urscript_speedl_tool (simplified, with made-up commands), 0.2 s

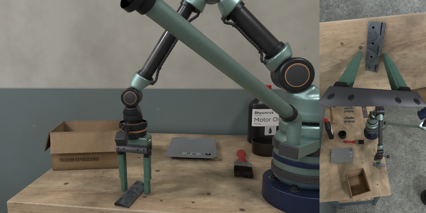R -66 328 680, 1 100 0, -95 1 32, 52. Camera 340, 0 17 98, 100 1 0

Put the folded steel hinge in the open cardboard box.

speedl(in_tool([-0.002, 0.000, 0.004, -0.01, 0.00, 0.00]), a=5)
rq_move(217)
